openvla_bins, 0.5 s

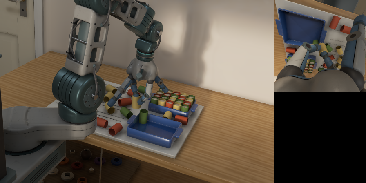R 6 26 1402, -12 87 48, -57 -45 68, 0, tips 0 -9 157, 119 0 143, 0 9 157, -119 0 143. Base. Camera 764, 9 -89 -44

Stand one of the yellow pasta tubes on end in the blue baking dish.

171 138 124 145 139 148 0 128 128 128 128 128 128 128 128 128 128 128 128 128 128 128
